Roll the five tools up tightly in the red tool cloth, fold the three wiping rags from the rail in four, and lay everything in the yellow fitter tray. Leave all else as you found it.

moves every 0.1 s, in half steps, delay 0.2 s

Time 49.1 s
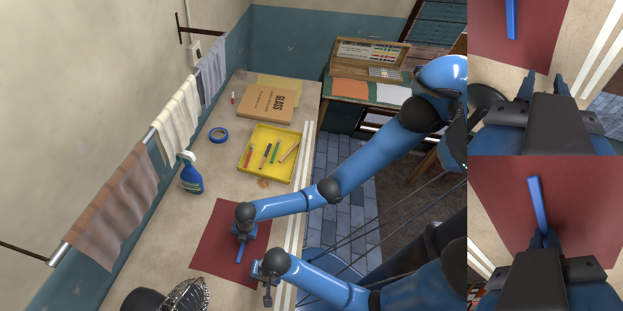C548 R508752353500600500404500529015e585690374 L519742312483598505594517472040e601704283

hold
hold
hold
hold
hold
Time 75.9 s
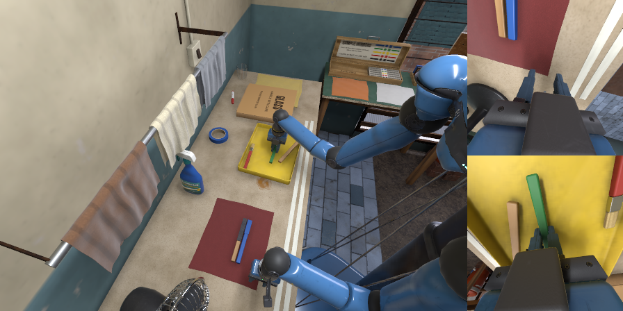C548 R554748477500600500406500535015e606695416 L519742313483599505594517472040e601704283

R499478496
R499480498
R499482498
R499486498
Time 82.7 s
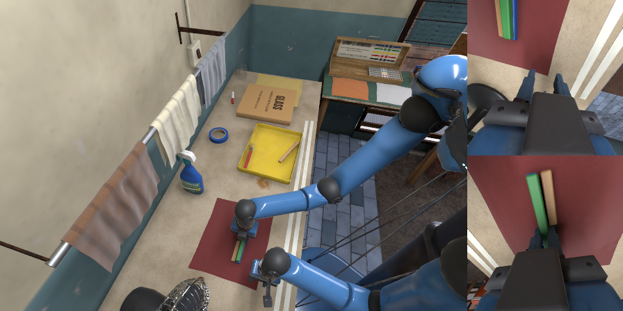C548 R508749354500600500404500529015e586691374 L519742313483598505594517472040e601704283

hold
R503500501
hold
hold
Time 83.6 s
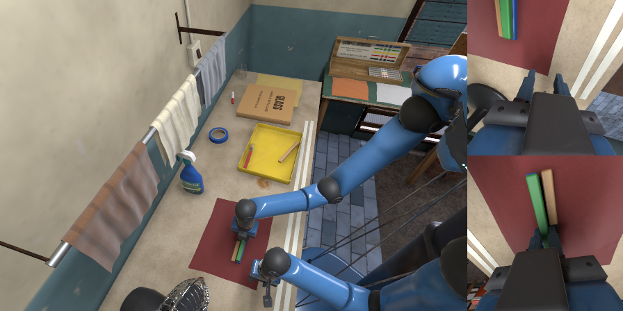C548 R509749354500600500404500529024e586691374 L519742313483599505594517472040e601704283

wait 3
R500492500
R501484502
R501476502
R501470504
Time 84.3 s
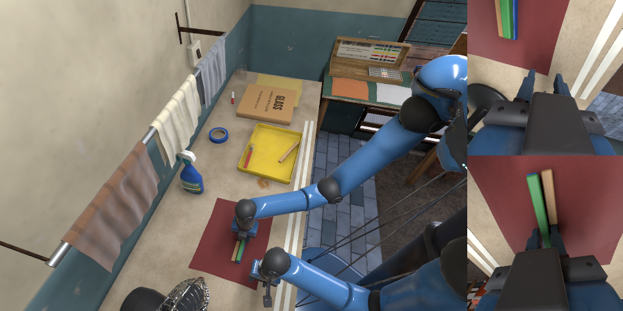C548 R509748354500600500404500529024e586691374 L519742313483599505594517472040e601704283

R501466504
R502466506
R502474506
R502482506
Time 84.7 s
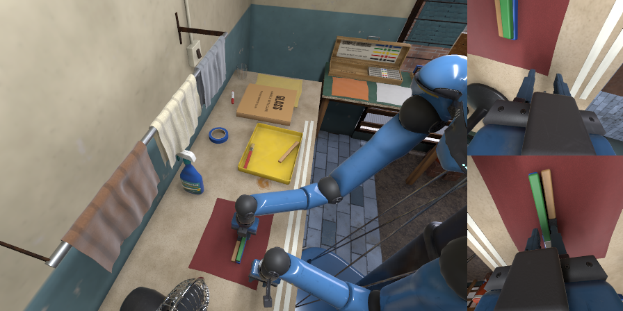C548 R509741355500600500404500529024e586691374 L519742313483599505594517472040e601704283

R506490511
R508496516500502500500
R513500525
R518500534500504500500
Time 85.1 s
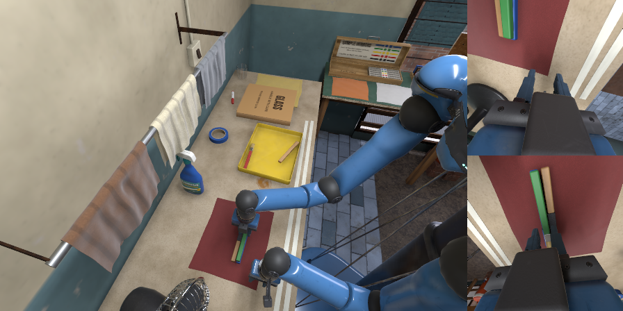C548 R510738357500600500404500529024e587692375 L519742312483599505594517472040e601704283

R523500543
R528500552502504499500
R531500559502506499500
R535500564500508500500
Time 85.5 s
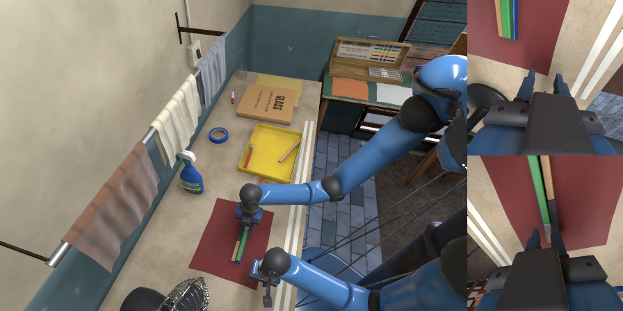C548 R514738365500600500405500531024e592695379 L519742313483599505594517472040e601704283

R539500571500508500500
R541500577500508500500
R545502580500508500500
R548502583502508499500
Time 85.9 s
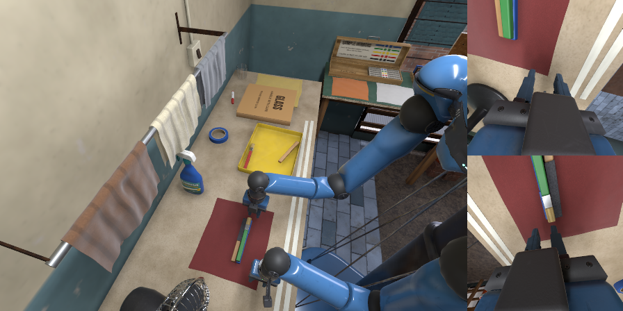C548 R522738380500600500407500537024e601699385 L519742313483599505594517472040e601704283

R549500587502508499500
R549500591502508499503
R551500592500510500500
R551500592500510500500
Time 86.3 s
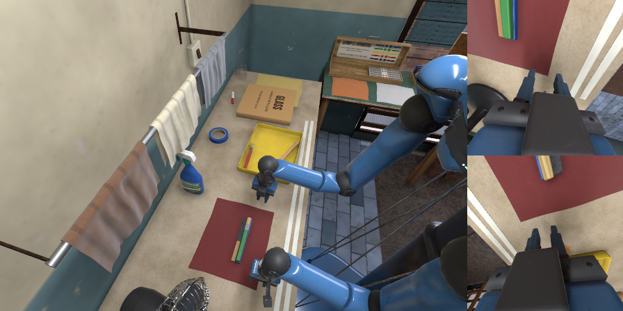C548 R533738399499600500410499543024e610702389 L519742313483599505594517472040e601704283

R552500594502508499500
R552500594501508497500
R551500592501510497500
R550500590502510499500
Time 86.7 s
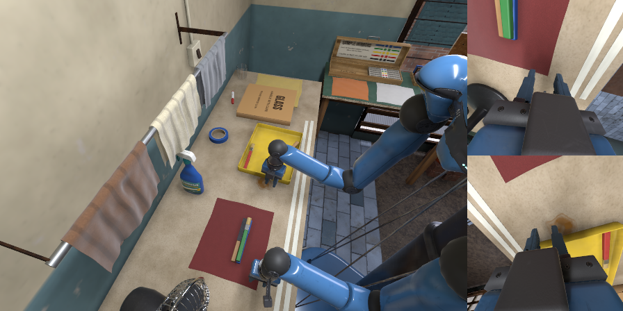C548 R544738420499600500413500549027e616703393 L519742313483598505594517472040e601704283

R548500589502508499500
R545500588502508499500
R544500584502508499500
R543502580502508499500
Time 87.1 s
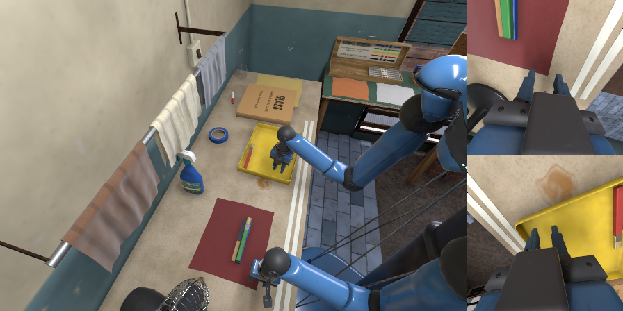C548 R555738440500600500416500555027e618703397 L519742313483598505594517472040e601704283

R541502575502508499500
R536500568502508499500
R532500561500506500500
R528500556500504500500
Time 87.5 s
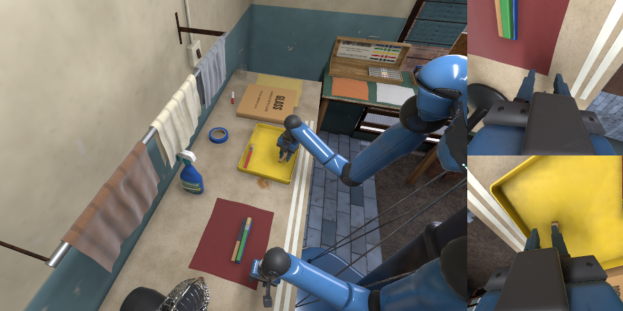C548 R565739457500600500420500560027e618702402 L519742313483599505594517472040e601704283

R525500548502504499500
R520500540502504499500
R514500529
R509500520
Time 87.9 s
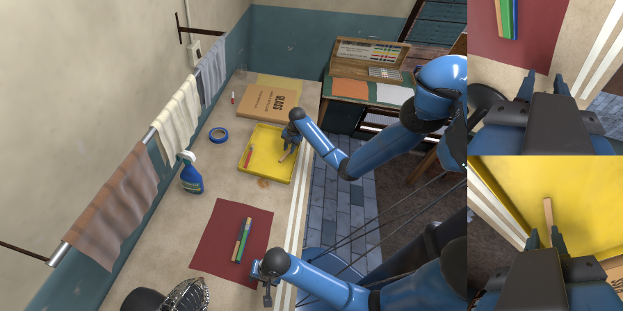C548 R571739469500600500422500563027e617700407 L519742313483599505594517472040e601704283

R506504513
R503506509
R503512508
R503516508
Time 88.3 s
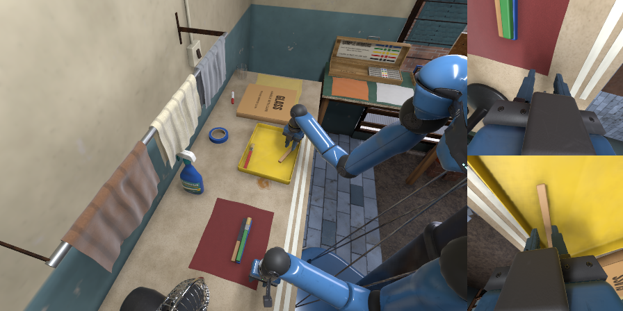C548 R573740473500600500423500563027e617700409 L519742313483599505594517472040e601704283

R502520506
R502522506
R502524506
R501522504
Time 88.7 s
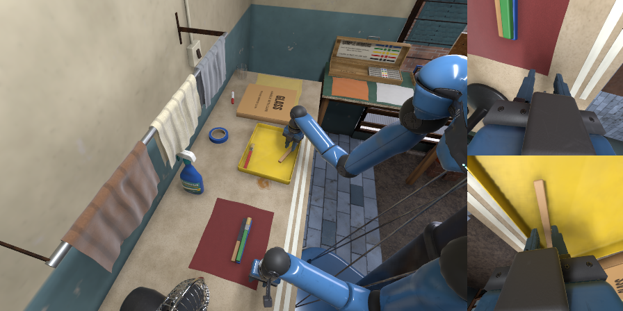C548 R573744475500600500423500563027e617700409 L519742313483599505594517472040e601704283

R501518504
R501516504
R501512502
R500508500
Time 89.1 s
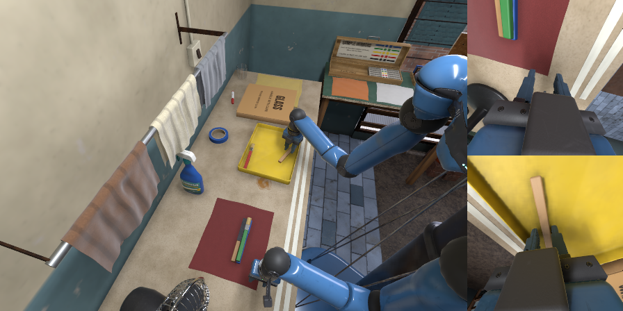C548 R574748476500600500423500563027e617700409 L519742313483599505594517472040e601704283

R500504500
hold
hold
R500500500500500500473
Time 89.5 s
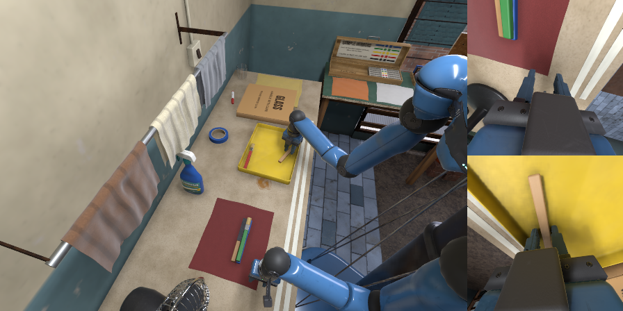C548 R574750476500600500423500563027e617700409 L519742313483599505594517472040e601704283

hold
hold
hold
hold
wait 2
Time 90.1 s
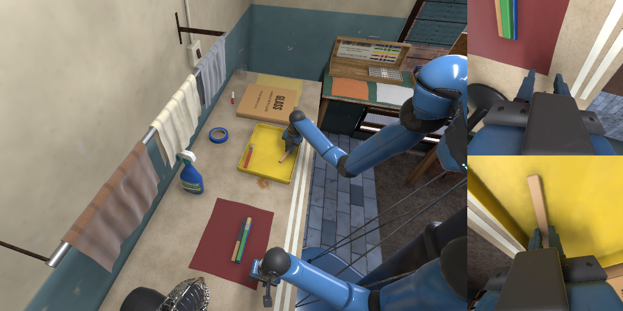C548 R574750476500600500423500563017e617700409 L519742313483599505594517472040e601704283

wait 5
R500494500
R500488500
R499480498
R499476496
R499472496
R499468496
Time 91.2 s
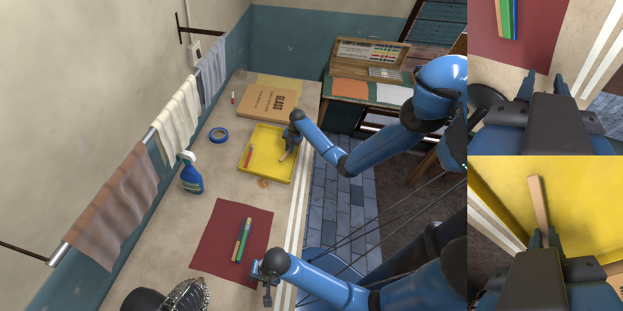C548 R573747476500600500423500563017e617700409 L519742313483599505594517472040e601704283

R497468497
R497474497
R499480496
R498484494
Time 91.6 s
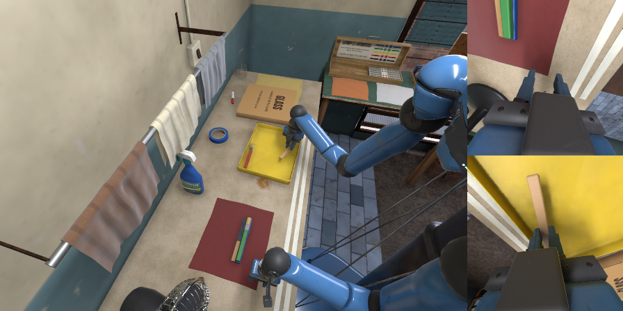C548 R573740475500600501423499563017e616700410 L519742313483599505594517472040e601704283

R494492489
R490496484
R485498476500498500500
R479498465500496500500
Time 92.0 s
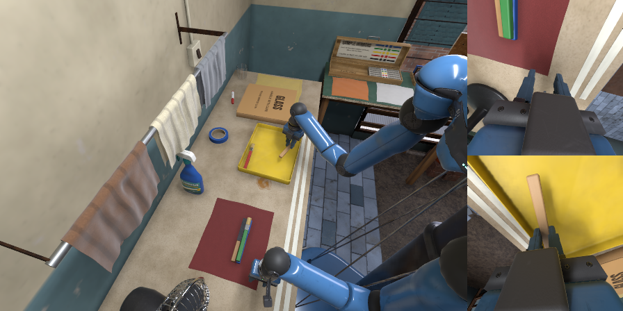C548 R572738473500600500423500563017e616700409 L519742313483599505594517472040e601704283

R474498456500496500500
R470496449500494500500
R465498442498494501500
R461498435498494501500
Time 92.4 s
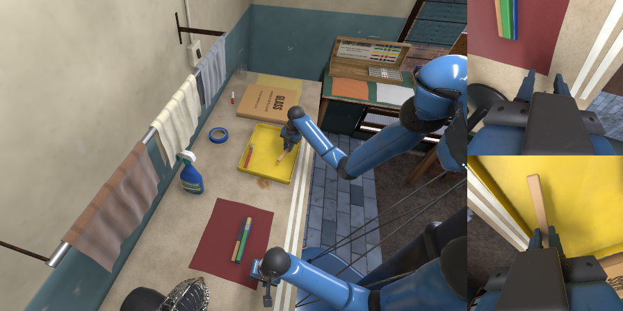C548 R567737465500600501421500561017e616701405 L519742313483599505594517472040e601704283

R456498428500492500500
R454498423500492500500
R450498418498492501500
R450498416498490501500
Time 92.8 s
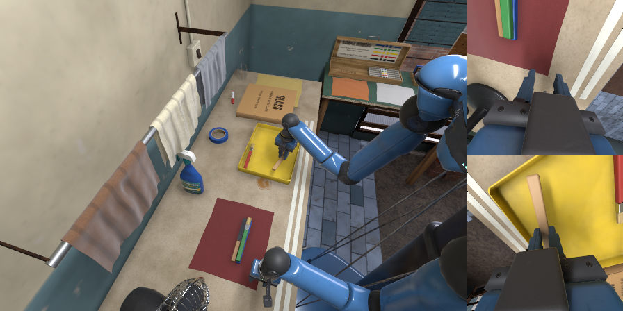C548 R558737450500600501418500557017e616702399 L519742313483599505594517472040e601704283

R448498412498490501500
R445500409498490501500
R443500408498490501500
R444498407499490503500
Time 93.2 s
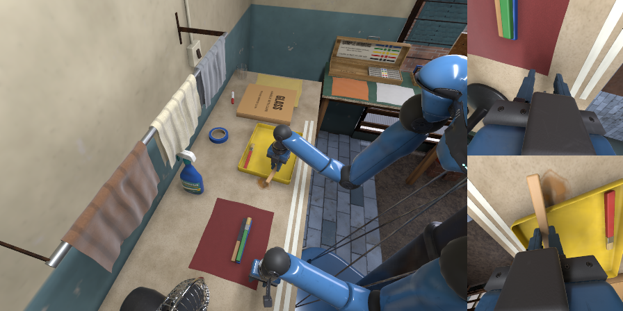C548 R546737431500600500414500551017e613702395 L519742313483599505594517472040e601704283

R444498407501490502500
R442498406500490500500
R443498408498490501500
R446498411498492501500
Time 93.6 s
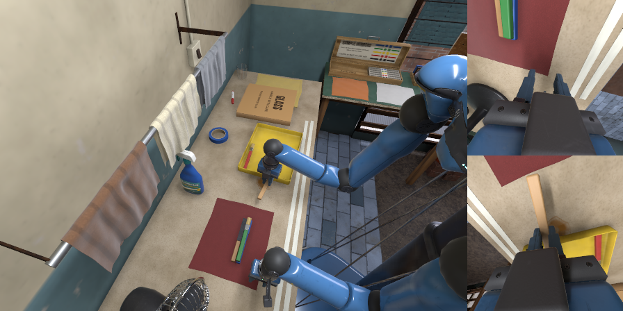C548 R534737410500600501410500544017e607701391 L519742313483599505594517472040e601704283

R448498412498492501500
R450498416498492501500
R453498421498492501500
R457498424498492501500
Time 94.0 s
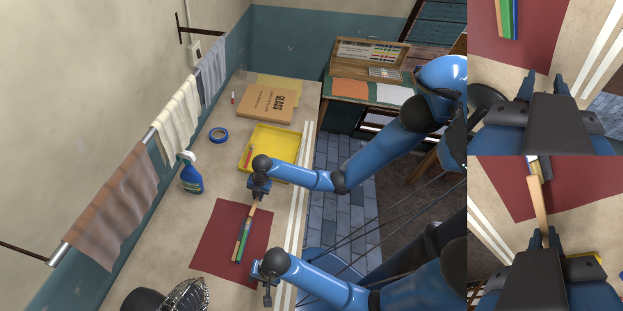C548 R522737390500600500407500538017e598698386 L519742313483599505594517472040e601704283

R459498430500492500500
R463498437501494502500
R470498445499496503500
R475498452498496501500
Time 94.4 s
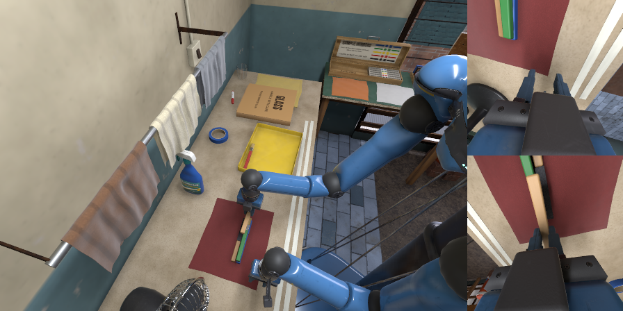C548 R512737374501600501405500532017e589693381 L519742313483599505594517472040e601704283

R480498460
R483500468
R489502474
R491502480
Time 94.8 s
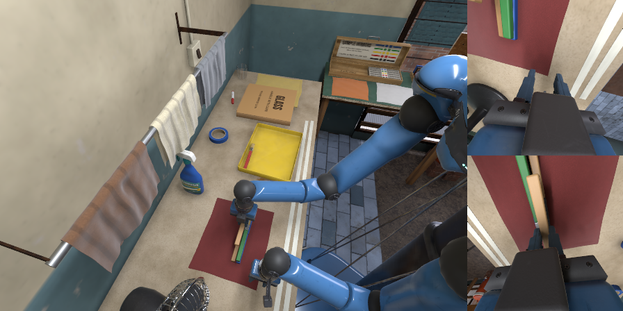C548 R507736364500600500405500530017e584690377 L519742313483599505594517472040e601704283

R493508481
R493510481
R494512483
R495512485
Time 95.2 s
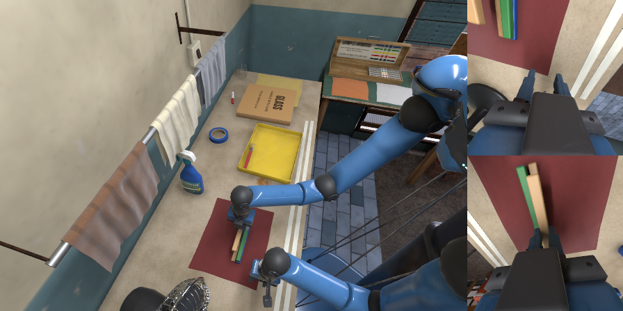C548 R505738359500600500405500530017e582689375 L519742313483599505594517472040e601704283

R495512487
R497512491
R497508492
R499504496
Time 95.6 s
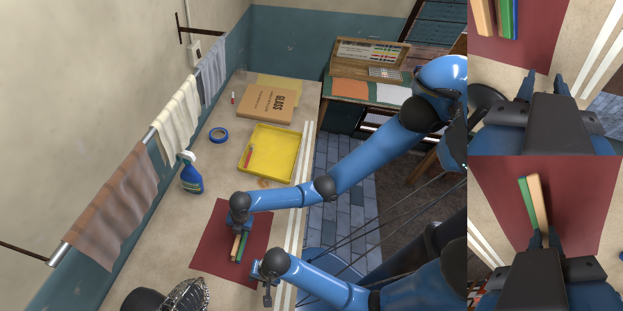C548 R504741356500600500405500530017e581688374 L519742313483599505594517472040e601704283

R499502498
hold
hold
hold
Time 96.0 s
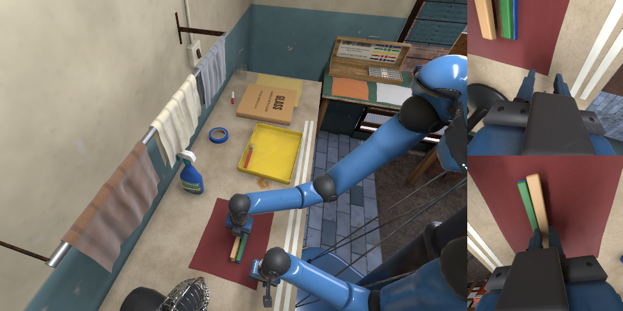C548 R503742355500600500405500530017e581688374 L519742313483599505594517472040e601704283

R500502500
R500506500
R500506500500498500500
R500506500
R500508500
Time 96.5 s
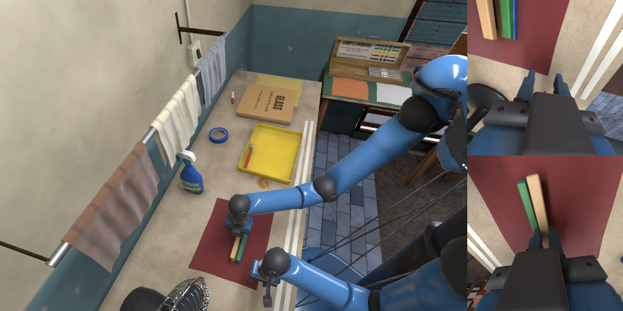C548 R503743355500600500405500530017e581688374 L519742313483599505594517472040e601704283

R502508499
R502506499
R500506500
R500504500
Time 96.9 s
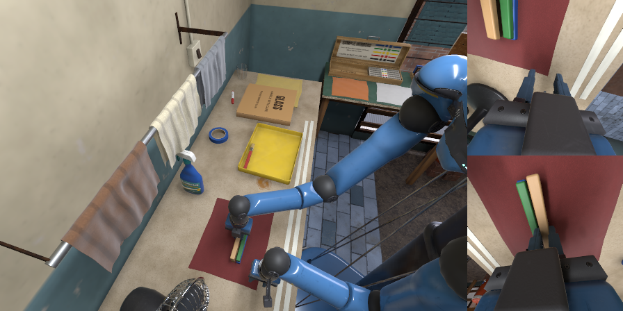C548 R503745355500600500404500529017e581688374 L519742313483599505594517472040e601704283

hold
hold
R500500500500498500510
R500500500500498500507
hold
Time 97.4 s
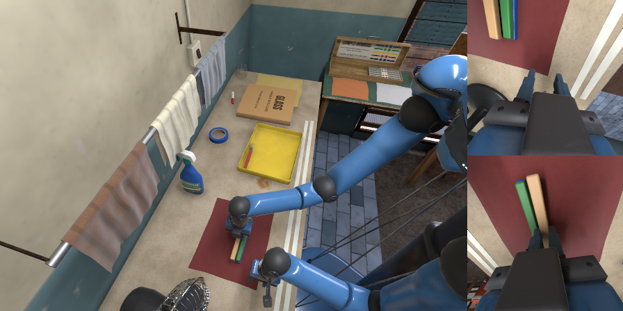C548 R503746355500600500404500529017e581688374 L519742313483599505594517472040e601704283

hold
hold
hold
hold
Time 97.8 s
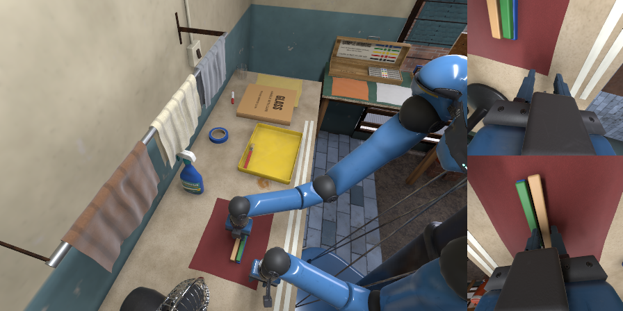C548 R503746355500600500404500528024e581688374 L519742313483599505594517472040e601704283

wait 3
R502494499
R502488499
R501480502
R501476504
R502474506
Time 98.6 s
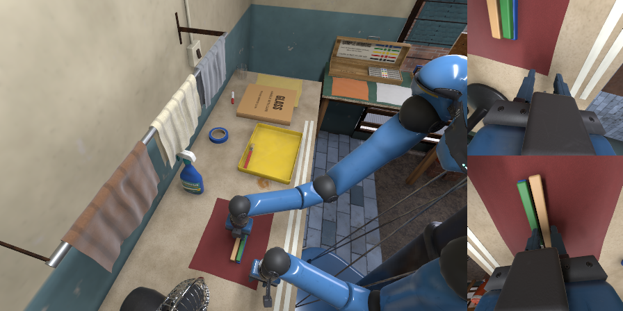C548 R503743355500600500404500528024e581688374 L519742313483599505594517472040e601704283

R502474506
R502478506
R503486508
R505494513
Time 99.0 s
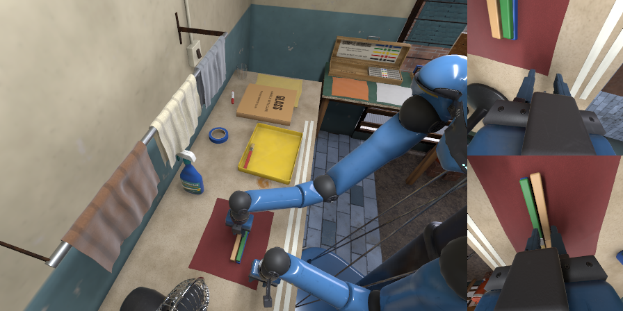C548 R504738356500600500404500528024e581688374 L519742313483599505594517472040e601704283

R505498520
R507500532
R507500544
R509498556
